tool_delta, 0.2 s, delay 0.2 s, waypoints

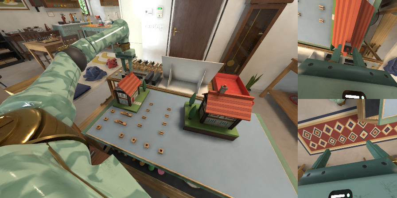R 476 294 -275, 1 100 0, 35 0 94, 110. L -137 286 610, 2 100 -1, -94 2 34, 34. Base. Head 39 42. Camera 537, 0 67 74, 100 0 0

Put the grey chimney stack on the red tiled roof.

R500499501500499500500 L588478471499499500519 B500500500 E498500
